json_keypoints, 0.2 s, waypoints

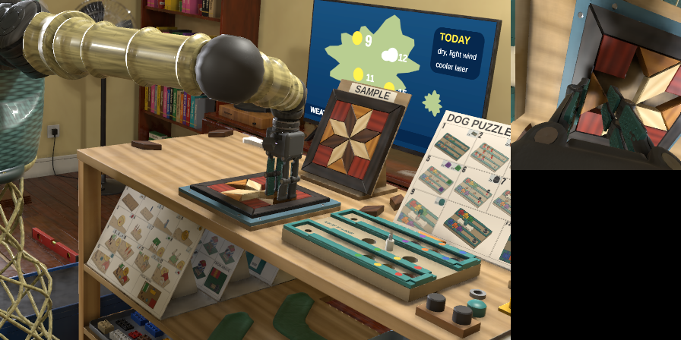R 540 -531 958, 0 0 -100, 14 99 0, 32. Base. Camera -739 -1576 1486, 72 64 -28, 68 -73 7
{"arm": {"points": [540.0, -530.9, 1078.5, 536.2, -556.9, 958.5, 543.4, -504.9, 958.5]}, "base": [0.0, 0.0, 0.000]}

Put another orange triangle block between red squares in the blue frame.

{"arm": {"points": [540.4, -530.1, 1072.5, 538.7, -540.1, 952.5, 541.5, -520.3, 952.5]}, "base": [0.1, 0.1, 0.000]}
